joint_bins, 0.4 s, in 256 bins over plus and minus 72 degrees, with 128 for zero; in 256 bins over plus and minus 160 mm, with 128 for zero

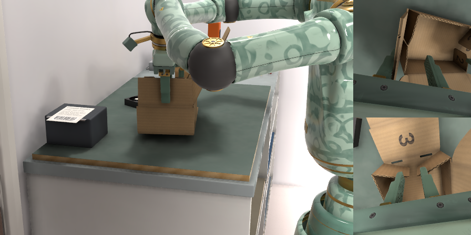R joints 96 28 -86 96 120 -111 10, 520 -103 93, 0 0 -100, -100 -8 0, 31. L joints 90 33 -71 104 124 -114 -69, 504 100 143, 1 -20 -98, 7 -98 20, 50. Torso joints 233. Base. Camera 299 1298 478, 14 -94 -31, -99 -15 1

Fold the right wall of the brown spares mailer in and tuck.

128 128 128 128 128 128 128 70 134 107 113 113 128 120 140 87 128 128 128 128
